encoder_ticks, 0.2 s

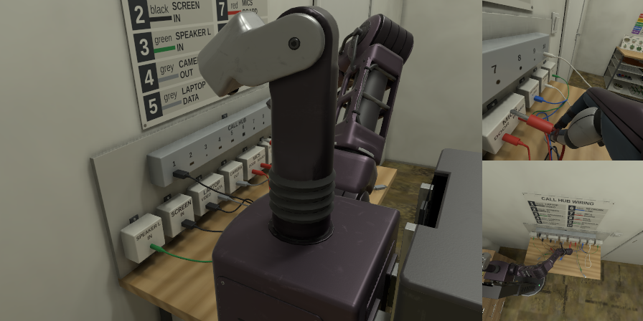R joints 4 137 -46 110 -118 29 -35, 356 -589 1039, 51 -4 -86, -7 -100 0, 0, tips 13 30 106, 14 44 106, 6 38 52, -9 36 47, -18 35 42. Torso joints 621. Base. Camera -82 302 1422, 51 -76 -40, -84 -54 -5
2096,3604,1520,3295,703,2375,1652,0,13,30,106,14,44,106,6,38,52,-9,36,47,-18,35,42,621,0,0,2048

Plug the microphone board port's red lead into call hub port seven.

2131,3611,1513,3269,783,2372,1552,0,15,54,97,18,24,97,6,38,52,-8,36,47,-18,34,43,621,0,0,2048
